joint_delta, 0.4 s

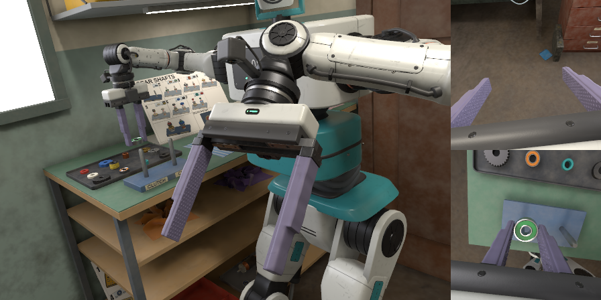R joints 87 100 -73 124 -82 101 -71, 291 -445 140, 0 0 -100, -99 -11 0, 41. L joints 83 67 -68 131 -127 92 -106, 511 319 211, 69 20 -69, 29 -96 0, 128. Torso joints 325. Base. Camera 687 615 429, -53 -78 -31, -79 59 -14

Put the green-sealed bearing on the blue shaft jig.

R494474506528505496554495
